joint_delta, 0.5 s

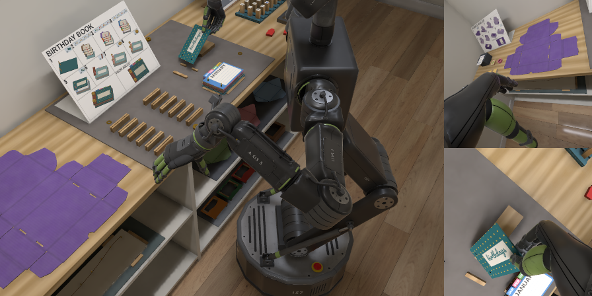R joints 106 92 -106 93 -88 85 -56, 390 -521 935, 39 55 -74, -38 -64 -67, 0, tips 16 41 123, 18 54 126, 5 50 125, -12 45 121, -28 49 109. L joints 90 88 -60 119 85 -84 31, 401 389 1099, 0 0 -100, -100 0 0, 96, tips 15 12 123, 21 -106 124, 4 -106 125, -13 -107 122, -28 -104 102. Torso joints 395. Base. Camera 274 1145 1990, 2 -69 -73, -100 -2 -2

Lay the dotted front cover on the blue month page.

R535639381417756350190500t502530484i501478490m500491496r501498499l500500500 L499501499501499502500500 T501 B500500500
